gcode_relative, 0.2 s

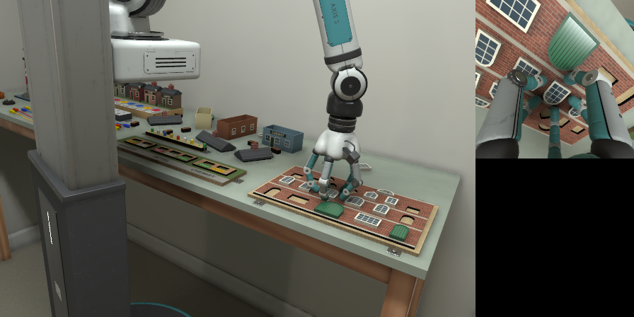R 381 -347 878, 0 0 -100, 1 100 0, 54, tips 0 -35 146, 35 -11 146, 19 27 147, -22 30 146, -33 -11 147. Base. Camera -316 -819 1244, 61 71 -35, 77 -63 6

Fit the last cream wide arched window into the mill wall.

G91 G1 X0.5 Y1.1 Z6.0 A0.0 B0.0 C0.0 S51.7
M100 (thumb) 0.0 1.5 0.2
M100 (index) -3.4 1.3 -0.1
M100 (ring) 1.1 -1.4 0.0
M100 (little) 1.0 0.5 0.0
